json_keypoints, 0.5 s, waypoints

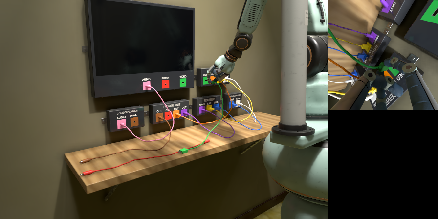R 507 -109 1041, 67 0 -74, 74 -1 67, 23, tips 0 28 102, 15 1 146, -15 1 145. Base. Camera -368 763 1171, 81 -54 -22, -56 -83 -1
{"arm": {"points": [426.5, -109.2, 1130.0, 490.7, -108.6, 1026.3, 522.8, -108.9, 1055.2], "thumb": [0.0, 28.4, 101.8], "index": [15.2, 1.2, 145.7], "middle": [-15.1, 0.7, 145.4]}, "base": [0.0, 0.0, 0.000]}

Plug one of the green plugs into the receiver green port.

{"arm": {"points": [435.2, -109.5, 1131.9, 509.3, -107.9, 1036.5, 529.5, -108.5, 1056.4], "thumb": [0.0, 28.6, 102.0], "index": [-3.7, -2.7, 136.2], "middle": [4.1, -3.0, 135.7]}}
